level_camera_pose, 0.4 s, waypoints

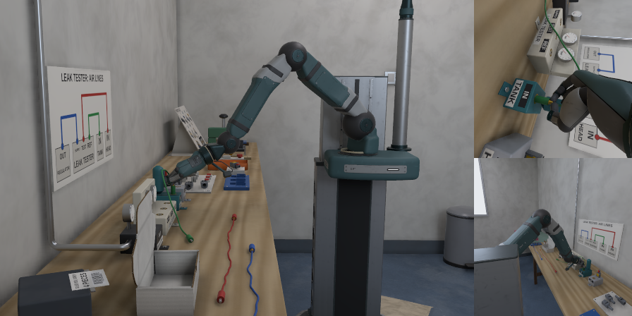R -219 333 1585, -69 63 36, -51 -6 -86, 0, tips 13 39 105, 19 53 108, 6 45 63. Base. Camera 414, 0 15 99, 100 0 0
R445583646431563536449494414000t500500500i500500500m500500500 B500500500

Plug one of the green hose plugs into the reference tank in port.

R446586646432564536449495414000t507513494i503486492
